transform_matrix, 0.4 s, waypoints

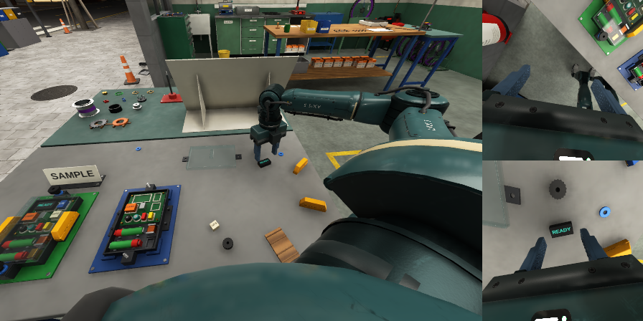R 423 -404 52, -1 0 -100, -15 -99 0, 62. L 421 416 237, 0 0 -100, 0 -100 0, 110. Base. Head -37 44. Camera 95 -49 478, 58 -43 -69, -60 -80 0
right matrix: 0.988 -0.152 -0.013 0.423 -0.152 -0.988 -0.003 -0.404 -0.013 0.005 -1.000 0.052; gripper: 0.062
left matrix: 1.000 0.000 0.000 0.421 0.000 -1.000 -0.001 0.416 0.000 0.001 -1.000 0.237; gripper: 0.110
base: 0.000 0.000 0.000
head: -0.640 0.768

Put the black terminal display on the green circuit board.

right matrix: 0.987 -0.158 -0.011 0.424 -0.159 -0.987 -0.004 -0.401 -0.010 0.006 -1.000 0.019
left matrix: 1.000 0.000 0.000 0.421 0.000 -1.000 0.000 0.416 0.000 0.000 -1.000 0.237
